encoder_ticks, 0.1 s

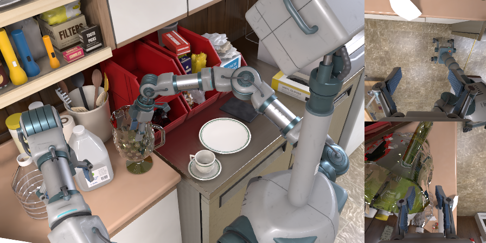R joints 117 5 -120 58 -50 62 -31, 636 30 244, 21 28 -93, -95 30 -13, 45. L joints -4 135 29 87 136 -107 18, 366 397 479, 0 0 -100, 0 -100 0, 96. Torso joints 426. Base. Camera -224 539 1158, 57 -49 -66, -69 -72 -5
3376,2105,679,2713,1481,2751,1693,45,2000,3579,2373,3039,3593,832,2257,96,426,0,0,2048

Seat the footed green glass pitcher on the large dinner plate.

3372,2107,677,2719,1477,2742,1696,45,2000,3579,2372,3040,3593,832,2257,96,426,0,0,2048
